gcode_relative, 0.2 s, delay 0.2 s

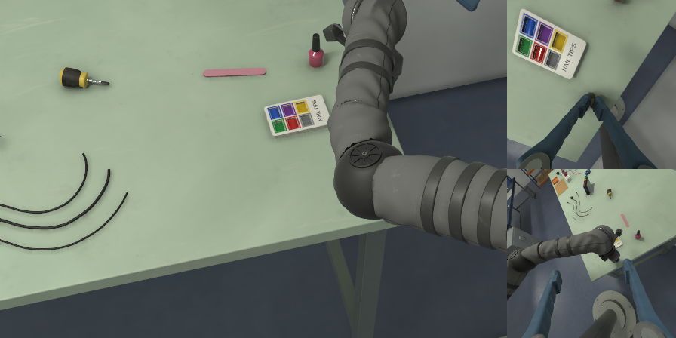R 420 -93 357, 47 49 -73, 41 -86 -32, 124. L 532 -49 18, 0 0 -100, -50 -86 0, 6. Camera 163 835 1177, 34 -49 -80, -86 -51 -6

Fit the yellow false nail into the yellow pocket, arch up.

T2 G91 G1 X-0.2 Y0.0 Z0.5 A0.0 B0.0 C0.0 S0.4
